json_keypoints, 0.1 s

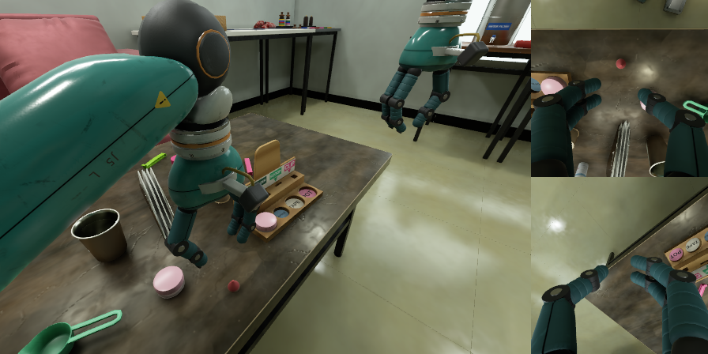R 348 -501 187, -2 -3 -100, 37 93 -3, 27, tips 0 -23 145, 12 22 147, -12 22 147. L 372 -119 82, -1 0 -100, -21 98 0, 46, tips 0 32 145, 12 -31 146, -12 -31 146. Base. Head -34 34. Camera 158 -50 336, 69 -47 -56, -56 -83 0
{"right": {"points": [349.5, -497.3, 306.8, 338.8, -522.5, 187.6, 356.5, -478.5, 186.2], "thumb": [0.0, -22.8, 145.2], "index": [11.5, 21.7, 146.6], "middle": [-11.5, 21.7, 146.6]}, "left": {"points": [373.4, -118.9, 201.7, 365.2, -86.8, 81.8, 378.9, -151.4, 81.7], "thumb": [0.0, 32.2, 145.4], "index": [11.5, -30.8, 146.4], "middle": [-11.5, -31.0, 146.3]}, "base": [0.0, 0.0, 0.000], "head": [-0.599, 0.589]}

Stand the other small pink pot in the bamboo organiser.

{"right": {"points": [349.1, -483.9, 301.6, 340.0, -506.7, 181.8, 357.2, -461.9, 181.5], "thumb": [0.0, -23.1, 145.2], "index": [11.5, 22.0, 146.7], "middle": [-11.5, 22.0, 146.7]}, "left": {"points": [373.8, -118.9, 202.3, 365.6, -86.6, 82.4, 379.5, -151.5, 82.3], "thumb": [0.0, 31.9, 145.4], "index": [11.5, -30.2, 146.4]}, "base": [0.0, 0.1, 0.000]}
